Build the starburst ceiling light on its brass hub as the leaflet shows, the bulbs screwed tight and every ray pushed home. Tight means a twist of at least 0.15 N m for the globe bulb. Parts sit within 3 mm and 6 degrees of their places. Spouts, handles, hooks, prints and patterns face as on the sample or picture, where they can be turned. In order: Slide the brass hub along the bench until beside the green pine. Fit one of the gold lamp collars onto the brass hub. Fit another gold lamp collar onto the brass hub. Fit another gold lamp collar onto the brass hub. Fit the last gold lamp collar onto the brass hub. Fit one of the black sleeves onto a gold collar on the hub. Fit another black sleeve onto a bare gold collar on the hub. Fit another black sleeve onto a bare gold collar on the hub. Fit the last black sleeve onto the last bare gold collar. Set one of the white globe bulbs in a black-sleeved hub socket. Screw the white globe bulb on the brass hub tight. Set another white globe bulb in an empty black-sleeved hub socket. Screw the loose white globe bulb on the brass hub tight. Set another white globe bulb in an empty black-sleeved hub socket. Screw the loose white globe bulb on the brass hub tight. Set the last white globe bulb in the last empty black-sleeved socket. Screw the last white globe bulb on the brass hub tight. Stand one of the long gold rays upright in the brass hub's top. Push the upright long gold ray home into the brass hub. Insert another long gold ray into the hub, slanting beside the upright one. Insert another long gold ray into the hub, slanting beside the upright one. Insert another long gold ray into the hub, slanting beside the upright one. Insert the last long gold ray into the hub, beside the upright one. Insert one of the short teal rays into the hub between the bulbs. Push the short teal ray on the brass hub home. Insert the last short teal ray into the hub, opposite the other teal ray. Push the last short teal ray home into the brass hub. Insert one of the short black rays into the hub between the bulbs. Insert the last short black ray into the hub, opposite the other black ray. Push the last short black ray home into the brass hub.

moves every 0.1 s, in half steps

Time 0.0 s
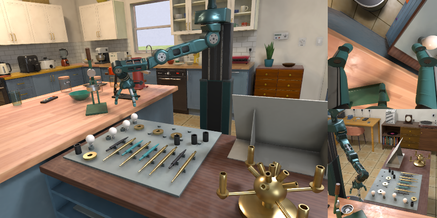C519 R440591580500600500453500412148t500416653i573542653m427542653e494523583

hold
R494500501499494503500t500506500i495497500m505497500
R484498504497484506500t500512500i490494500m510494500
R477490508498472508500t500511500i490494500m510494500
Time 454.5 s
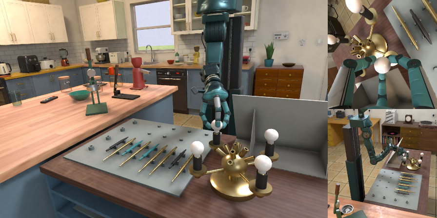C519 R546575431497587450506550587036t500475652i522513652m477513652e563578522

Rt500508497i492496497m510493496
Rm510493496
R502498499m510493496
R503498501m510493496
hold
Rt500509497i490495496m512492495
Rt500510496i489494495m513491494
Rt500512495i487493494m514491493
Rt500506498i493496497m508495497
Rt500501500i499500500m501500500
Rt500499500i501500500m499500500
Rt500498500i501501500m499501500
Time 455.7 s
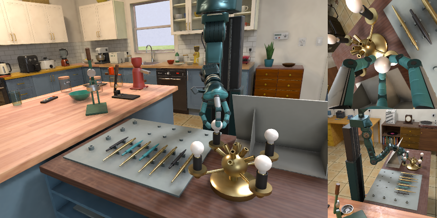C519 R547575432497587450506550587038t500473653i524514652m476514653e563578522

R502498499t500498500i502501500m498501500
Rt500498500i502501500m498501500
R500500500499488498500t500493500i506503500m494503500
R496502501496462495500
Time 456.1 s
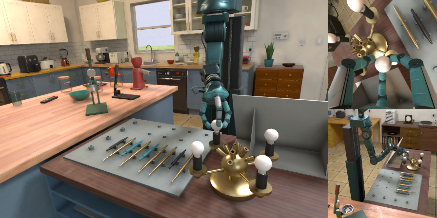C519 R547575431499587450503550587046t500469653i527516653m473516653e562578522

R494502500493440492500
R491502499494426487500i501500500
R491502497495416485500
R492500496495412485500
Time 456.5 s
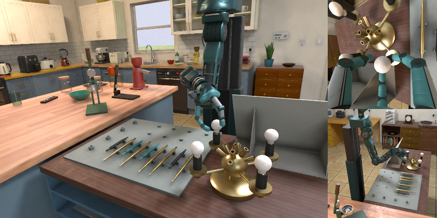C519 R546575432530584455465554577054t500465653i531518653m469518653e553575515

R494498494497410484500
R496498493501414483500
R498498492503418484500
R499498496504438488500
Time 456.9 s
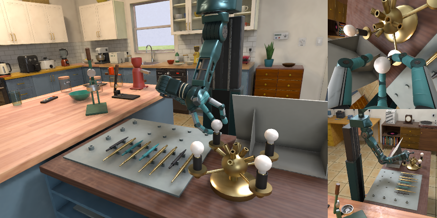C519 R546575431560578483433561543054t500465653i530518653m469518653e537564498

R499498498504470492500
R503502501501492497500
hold
hold
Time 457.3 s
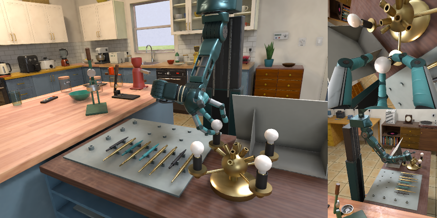C519 R546575431564576493430563534054t500465653i530518653m469518653e534559493

R500500500t500506500i495497500m505497500
hold
Rt500506500i495497500m505497500
Rt500506500i495497500m505497500
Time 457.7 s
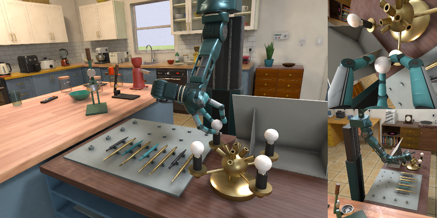C519 R546575431564576493430562534043t500471653i526515653m474515653e534559493

Rt500506500i495497500m505497500
Rt500506500i495497500m501499500
Rt500504498i496498498m505497498
R500500500500508500500t500507496i490495495m510494495
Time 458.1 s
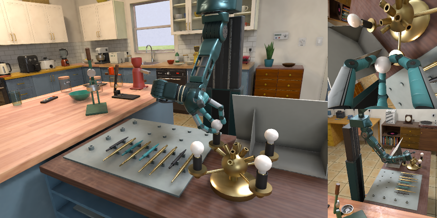C519 R546575431564576492430562534037t500475654i524514653m475514653e534559493

R501502504500538500500t500511495i486492493m516491493
R501500508500570500500t500512495i486492493
R503500510500592500500i487492494
R505502509502606499500
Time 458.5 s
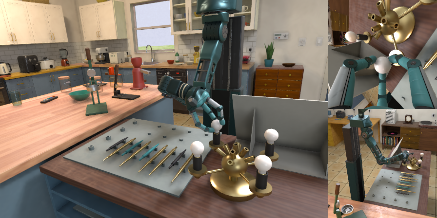C519 R546575431555577467451562561035t500475652i523513652m477513653e543570507

R506500511500606500500
R507500508500590500500
R506500506500574500500
R504500507500566500500
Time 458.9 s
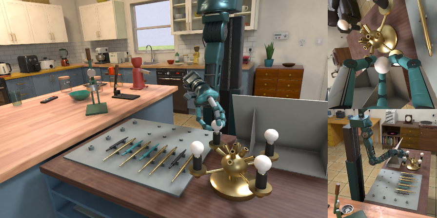C519 R546575432523577440499562579035t500475652i523513652m477513653e561579527

R504500505498546501500
R502498506498522501500
hold
hold
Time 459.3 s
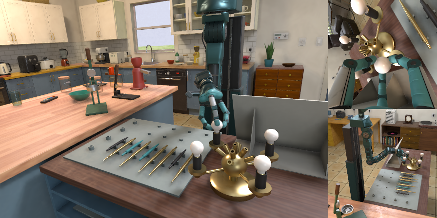C519 R547575432510576436515562577035t500475652i523513652m477513653e565579533

R499498503t500510496i488493495m513492494
Rt500505499i494497498m506496498
Rt500499500i501500500m500500501
Rm499500500
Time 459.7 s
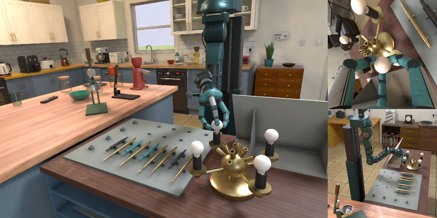C519 R547575432510576436515562577039t500474653i524514653m475514654e565579533

Rt500499499i501501499m499501499
R500500500503494501500t500498499i502501499m498501499
R500502500506468504500t500497500i503502500m497502500
R499502498509440510500t500493500i506503501m495503500
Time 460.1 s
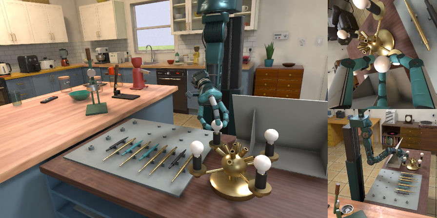C519 R547575432517578440502560580044t500470652i526515652m473516653e564579530

R497498497509422514500m496502500
R496498495506404517500
R496498493504390520500
R496496493501384521500
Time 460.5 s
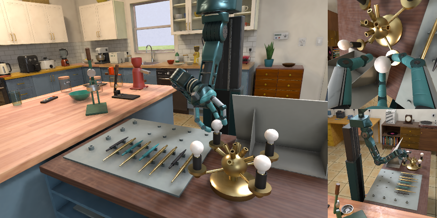C519 R547575432540584465441553561053t500465652i530517653m470517653e548573511

R496496495499394517500
R499496498499436509500
hold
R503500503500496500500
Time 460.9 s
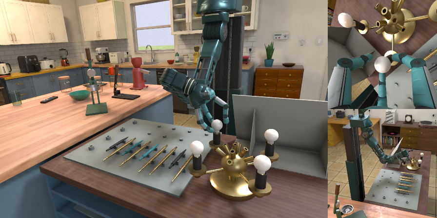C519 R546575432546587481420550533053t500465652i530517653m470518653e539564497

hold
hold
hold
hold
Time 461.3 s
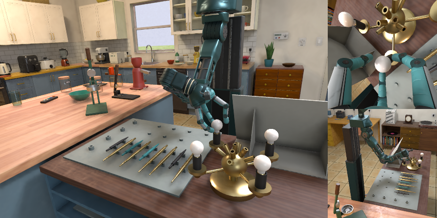C519 R547575432546587481420550532053t500465652i530517653m470518653e539564497

R499502498
hold
hold
Ri499499500m501499500
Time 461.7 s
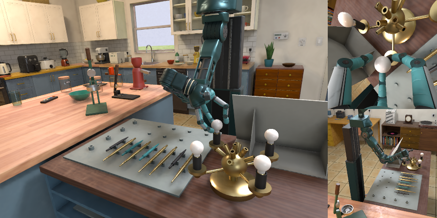C519 R547575432546587481420550532053t500465652i530517653m470518653e539564497

Rt500504500i495497500m505497500
hold
Rt500504500i495497500m505497500
R500500500500502500500t500504500i495497500m505497500
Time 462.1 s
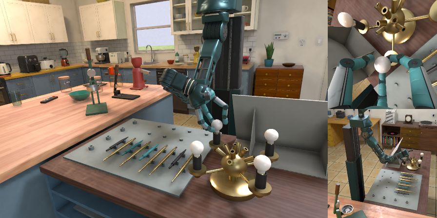C519 R547575432546587481420550532042t500470652i525514653m475514653e539564497

Rt500504500i495497500m505497500
Rt500504500i499500499m501499499
Rt500504500i500500499
R501500502500508500500t500503499i493496498m507496498
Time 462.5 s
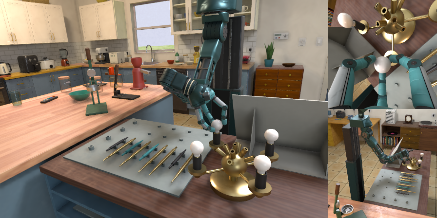C519 R547575432546587481420550533039t500474653i524514653m476514653e539564497

R503500503501546502500t500506497i487493495m513493495
R504502505503588501500t500510496i483490493m517491493
R506502506500608500500
R508500506500610500500
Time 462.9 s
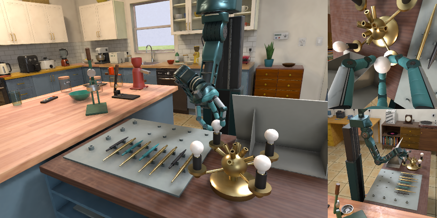C519 R547575432526587459454549574035t500474652i522513652m478513652e549573510

R509500503500598500500
R507500502498584501500i485492493
R507500502498574501500
R504498501498550501500
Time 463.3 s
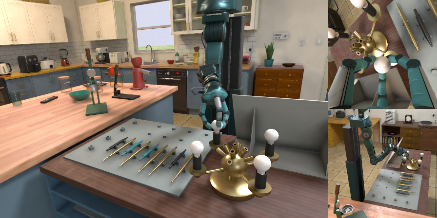C519 R547575432498587451503549587036t500474652i523513652m478513652e562578522

hold
hold
hold
hold
hold
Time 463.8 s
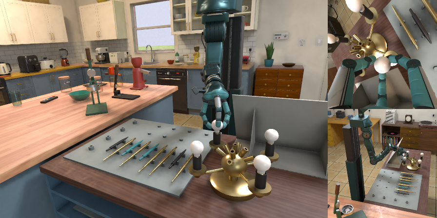C519 R547575432496587450506550587035t500474652i522513652m477513652e563578523

R503496501
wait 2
Rt500505498i491495497m509495497
Rt500501500i499500500m501500500
R501496502t500499500i501500500m499500500
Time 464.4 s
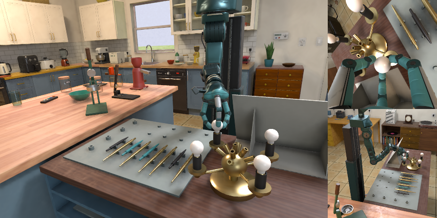C519 R547575432496587451506550587037t500473652i523514653m477513653e563578523

R501496502t500498500i501501500m499501500
Rt500498499i501501499m499501499
R501500502500496500500t500497500i501501499m498501499
R498502501499472496500t500494500i506503499m494503499
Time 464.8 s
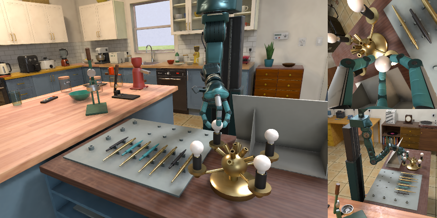C519 R547574432497587450505550586042t500471652i526515653m475514652e563578523

R494502502495448491500m495503500
R492500501494432487500
R491500499494420487500i501501500
R492500496495412485500
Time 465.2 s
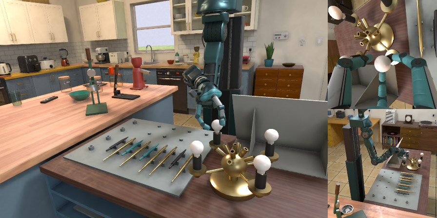C519 R547575432526584453470554579053t500466652i531518652m470517652e555576517

R494500494497410484500
R496498493501412483500
R496498493503414484500
R496498495504428486500
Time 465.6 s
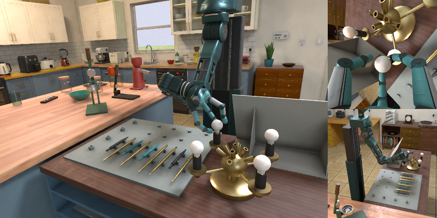C519 R546575432558579480435560547053t500466652i531518652m470517652e538565500

R499498498503458491500
R502500499
hold
hold
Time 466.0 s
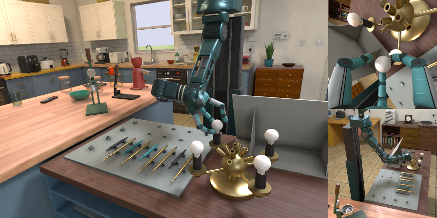C519 R546574432564577493430562535053t500466652i531518652m470517652e535560493

hold
R500502500
R499504498
hold
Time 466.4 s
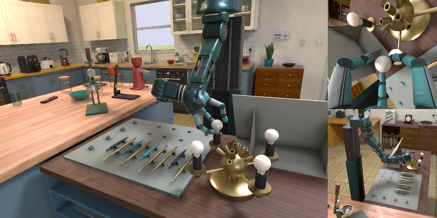C519 R546575432564577493430562535053t500466652i531518652m470517652e535560493

hold
Rm501500500
Rt500504500i496498500m504498500
hold
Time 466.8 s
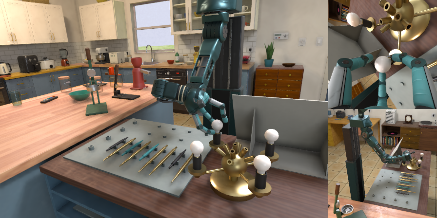C519 R546575432564577492430562535051t500467652i530517652m471517652e535560493

Rt500504500i496498500m504498500
Rt500504500i496498500m504498500
Rt500504500i496498500m504498500
Rt500504500i496498500m504498500
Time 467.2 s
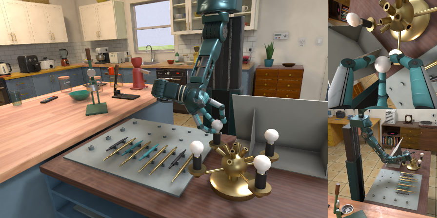C519 R546575432564577492430562535040t500472652i525514652m476514653e535560493

R501500502500506500500t500504500i496498500m500500499
R501502504500538500500t500502500i497498499m504498499
R502502508500572500500t500505497i492495496m509495496
R506502511500592500500t500509496i488493494m515492494
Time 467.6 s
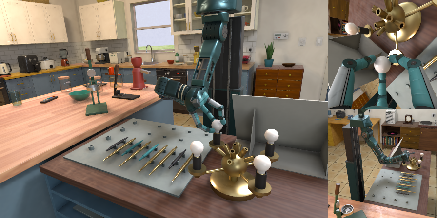C519 R546575432559577477441561552037t500473652i523513652m476514652e540567502

R508502510500604500500t500510496i488493495
R509500508500604500500
R508500506498590501500
R508500504498574501500i488493495
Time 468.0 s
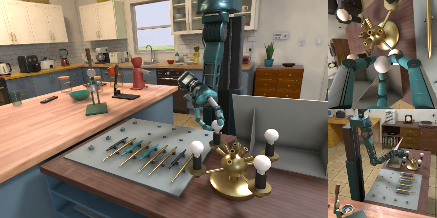C519 R547575432534577446483561577036t500474652i523513652m477513652e558578524

R508500504500566500500
R505498503500548500500
R503498503498524501500
hold
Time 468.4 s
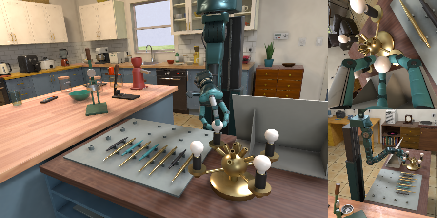C519 R547575432509577437516562577036t500474652i523513652m477513652e565579533

hold
Ri489493495m512492495
Rt500505499i494497498m506496498
Rt500499500i500500501m500500501
Ri501500500m499500500
Rt500499499i501501499m499501499
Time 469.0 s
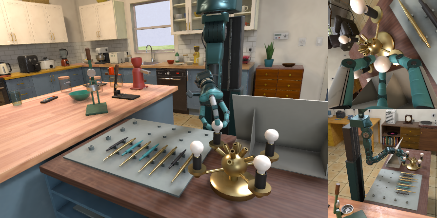C519 R547575433509577436516562577040t500472652i524514653m476514653e565579533

Rt500498499i502501499m498501499
R500500500503492503500t500497500i503502500m497502500
R499500496520460517500t500495500i505503500m495503500
R499498492536426532500t500495501
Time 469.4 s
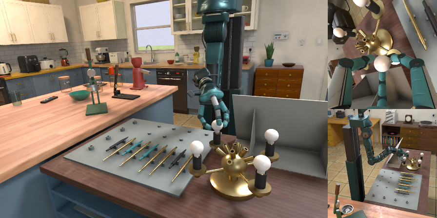C519 R547575433513583446496555583048t500468652i528516652m472516652e563579528

R497496490538404544500m497502500
R498496492531396549500
R499496496519394551500
R504496499509400546500
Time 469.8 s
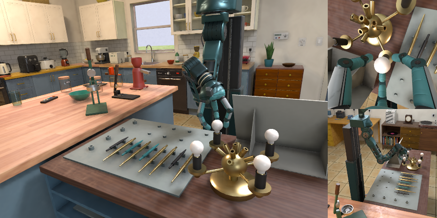C519 R547575432510596472424525560053t500465652i530517652m470517652e550571503

R503498501503436528500
R503498501501476510500
hold
hold
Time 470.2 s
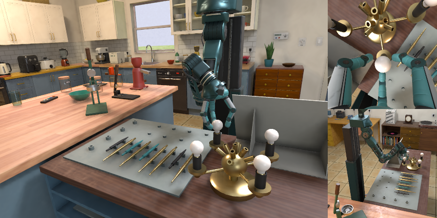C519 R547575432507597475412518544053t500465652i530517652m470517652e548567498

Rt500503500i499499501m501499501
Rt500505500i497498501m503498501
Rt500505500i496498500m504498500
Rt500505500i495497500m505497500
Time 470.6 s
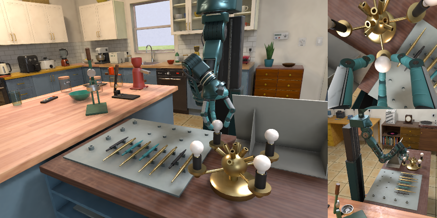C519 R547575432507597475412518544045t500471652i527516653m473516653e548567498

Rt500505500i495497500m505497500
Rt500505500i495497500m505497500
Rt500505500i499500500m505497500
Rt500503499i495497498m504498498
Rt500507497i490494496m509495496
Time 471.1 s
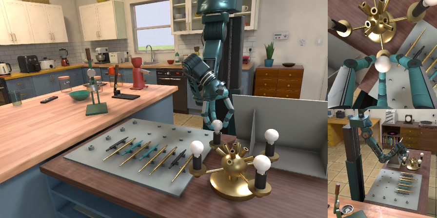C519 R547575432507597475412518545038t500474653i524514653m476514653e548567498

R500502500500508500500t500511495i484491493m514492493
R500502500500542500500
R502500499500580500500
R504500501500600500500i486492494m514492494
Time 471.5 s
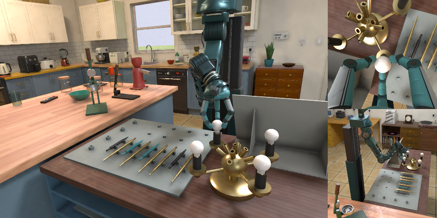C519 R547575432500597474429518568036t500475652i523513652m477513652e552570501

R504500499500606500500
R504500499500606500500
R504500499498598501500
R502500499499562503500
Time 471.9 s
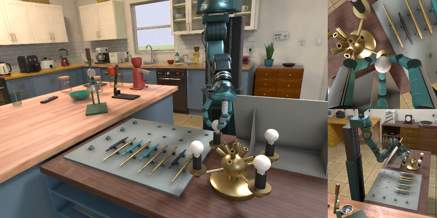C519 R547575432481597482500519598036t500475652i523514652m477513652e562572503

R502500499501524502500
hold
R500500500500500500500
Rt500508497i489494496m510494496
Rt500503499i496498499m504498499
